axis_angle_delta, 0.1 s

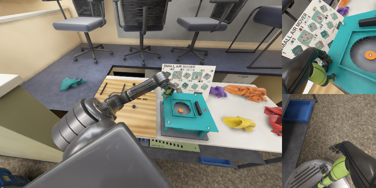R 141 -260 500, 16 70 -69, 54 -65 -53, 96, tips 15 -12 123, 21 106 124, 4 106 125, -13 107 122, -28 104 102. L 522 298 914, 1 0 -100, -100 -8 0, 32, tips 15 -23 124, 23 -71 125, 6 -71 125, -10 -41 65, -21 -39 59. Base. Head 50 47. Camera 71 62 1425, 44 53 -73, 77 -64 0

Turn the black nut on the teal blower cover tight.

right position: 0.0 0.0 0.0; rotation: -0.97 -0.25 -0.01 0.1; thumb: 0.0 0.0 0.0; index: 0.0 0.0 0.0; middle: 0.0 0.0 0.0; ring: 0.0 0.0 0.0; little: 0.0 0.0 0.0
left position: 0.1 0.1 0.0; rotation: -0.73 0.18 0.66 0.1; thumb: 0.0 0.0 0.0; index: 0.0 -0.1 0.0; middle: 0.0 0.0 0.0; ring: 0.0 0.0 0.0; little: 0.0 0.0 0.0
base: 0.0 0.0 0.0
